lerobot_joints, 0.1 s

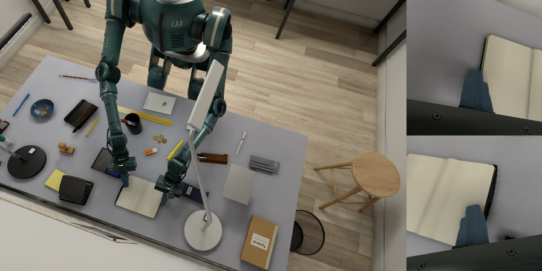R joints 64 -5 -68 33 45 -37 -164, 707 30 23, 63 30 -72, 43 -90 0, 0. L joints 57 15 -41 42 40 -52 -163, 724 214 19, 58 -12 -80, 0 -99 14, 0. Torso joints 330. Base. Camera 860 380 1111, -41 -9 -91, -32 95 5
{"right_j1.pos": 63.6, "right_j2.pos": -4.5, "right_j3.pos": -68.2, "right_j4.pos": 32.5, "right_j5.pos": 45.1, "right_j6.pos": -36.9, "right_j7.pos": -163.9, "right_grip.pos": 0, "left_j1.pos": 56.6, "left_j2.pos": 15.0, "left_j3.pos": -41.5, "left_j4.pos": 42.1, "left_j5.pos": 39.5, "left_j6.pos": -51.7, "left_j7.pos": -163.3, "left_grip.pos": 0, "t1.pos": 329.8, "forward.pos": 0.0, "left.pos": 0.0, "turn_left.pos": 0.0}

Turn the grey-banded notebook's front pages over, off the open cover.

{"right_j1.pos": 63.3, "right_j2.pos": -7.0, "right_j3.pos": -67.7, "right_j4.pos": 26.7, "right_j5.pos": 47.6, "right_j6.pos": -35.4, "right_j7.pos": -167.8, "right_grip.pos": 0, "left_j1.pos": 57.3, "left_j2.pos": 15.1, "left_j3.pos": -41.7, "left_j4.pos": 42.9, "left_j5.pos": 39.3, "left_j6.pos": -52.9, "left_j7.pos": -162.7, "left_grip.pos": 0, "t1.pos": 328.8, "forward.pos": 0.0, "left.pos": 0.0, "turn_left.pos": 0.0}
